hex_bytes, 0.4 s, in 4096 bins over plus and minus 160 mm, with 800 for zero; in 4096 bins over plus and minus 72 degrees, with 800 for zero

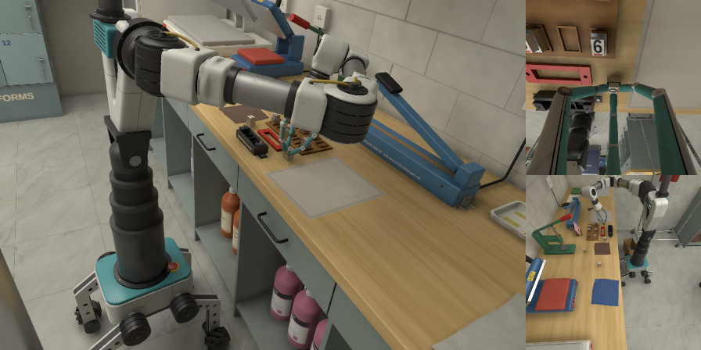R 119 527 949, -28 95 -17, 4 -16 -99, 14, tips 0 -15 199, 13 10 199, -7 4 197. Base. Camera 1424, 5 55 83, 100 -8 0

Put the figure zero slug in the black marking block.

77682A68780E7F582EFF68008008008107F0801800800800800800800
